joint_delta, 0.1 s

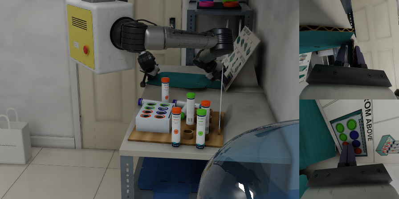R joints 85 16 -115 86 37 -74 37, 643 -90 907, 68 -25 -69, 53 -48 70, 0. L joints 82 38 -125 127 30 -109 -53, 418 258 890, 54 58 -61, -53 80 29, 22. Torso joints 360. Base. Camera -741 -1607 1528, 49 80 -34, 85 -53 0

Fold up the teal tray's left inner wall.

R499502499497499504498505 L498484473497447467512500 B500500500
